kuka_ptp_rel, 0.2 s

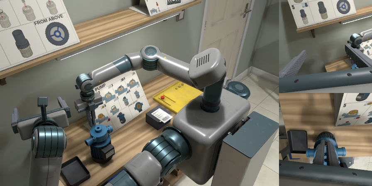R joints 102 -12 -102 68 -74 81 88, 586 205 1011, 1 0 -100, -19 -98 0, 7. L joints 14 75 61 129 -82 89 20, 412 480 1396, 92 -26 -28, -28 -96 -3, 128. Torso joints 722. Base. Camera -289 668 1939, 58 -54 -61, -68 -73 -1

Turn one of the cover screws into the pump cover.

R: PTP_REL {A1 1.16, A2 -0.59, A3 -1.90, A4 -0.42, A5 1.95, A6 -0.93, A7 22.90}
R: GRIP(0.0)
L: PTP_REL {A1 -0.02, A2 -0.05, A3 -0.01, A4 -0.05, A5 -0.02, A6 0.01, A7 -0.08}
